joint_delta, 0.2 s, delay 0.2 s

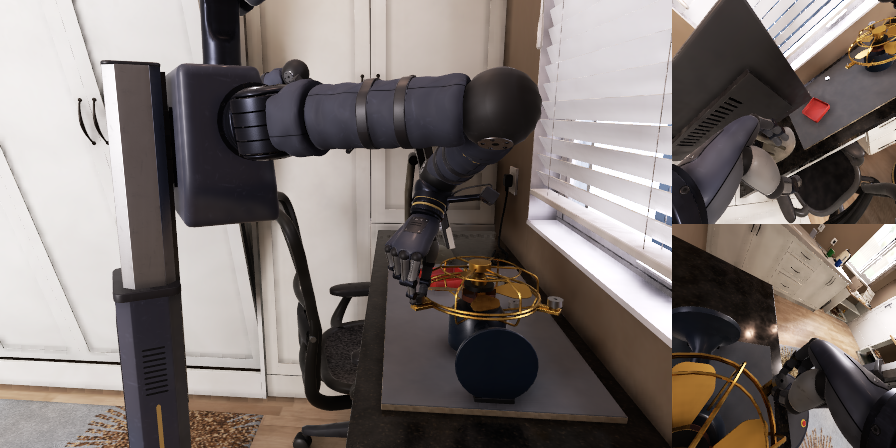R joints 98 55 -119 124 103 -97 -142, 333 -285 143, 0 1 -100, -88 -48 0, 8, tips 16 31 124, 15 63 125, 7 45 63, -10 42 56, -22 42 51. L joints 98 80 -70 136 93 -75 29, 422 240 360, -1 1 -100, -87 50 1, 56, tips 15 -11 124, 23 -83 125, 7 -82 125, -10 -40 66, -21 -39 60. Torso joints 709. Base. Camera -117 -932 454, 41 89 -23, 91 -42 -2

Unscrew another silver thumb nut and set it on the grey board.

R493531512479538523561503t500497500i500502500m500499500r500500500l501500500 L501499500500500499502501t500500500i500500500m500500500r500500501l501500500 B500500500
